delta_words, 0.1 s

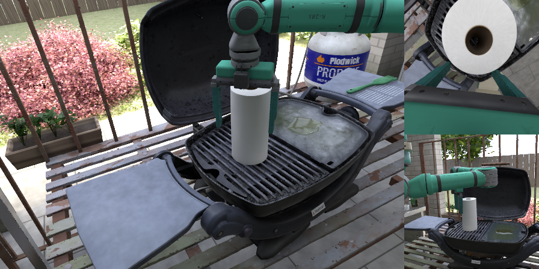R 81 403 639, 0 100 0, 94 0 -34, 128. Camera 791, -4 55 83, 100 8 0

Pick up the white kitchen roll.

R right 0 tipaway 0
